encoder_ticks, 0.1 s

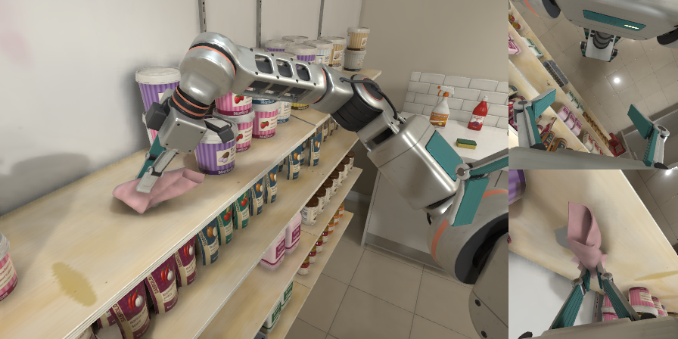R joints -39 144 52 62 -100 93 159, 710 -449 1387, 52 -17 -84, -11 96 -26, 14. L joints 155 -2 -102 58 -85 147 -172, 342 -25 1489, 0 0 -100, 0 100 0, 144. Torso joints 357. Camera 627 114 1713, -20 -85 -49, -97 23 1
1602,3692,2636,2758,909,3103,3858,14,3810,2026,890,2710,1078,3716,86,144,357

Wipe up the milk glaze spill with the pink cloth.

1605,3696,2628,2758,904,3110,3861,8,3810,2026,890,2710,1078,3716,86,144,357
